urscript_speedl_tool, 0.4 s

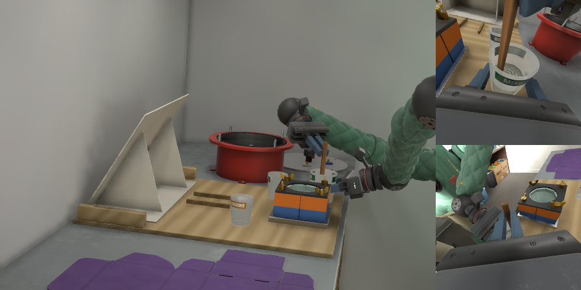R 320 418 1988, 35 37 -86, -93 0 -38, 11. L 328 525 1994, -89 32 31, 33 0 94, 68. Base. Camera 576, 1 21 98, 100 -7 0

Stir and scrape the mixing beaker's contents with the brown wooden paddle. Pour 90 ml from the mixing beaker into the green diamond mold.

speedl(in_tool([-0.042, -0.090, -0.108, 0.00, 0.00, 0.00]), a=5) # right
rq_move(255) # right
speedl(in_tool([0.001, 0.002, -0.003, 0.00, -0.01, 0.00]), a=5) # left
rq_move(107) # left
set_base([-0.001, 0.000, 0.000])
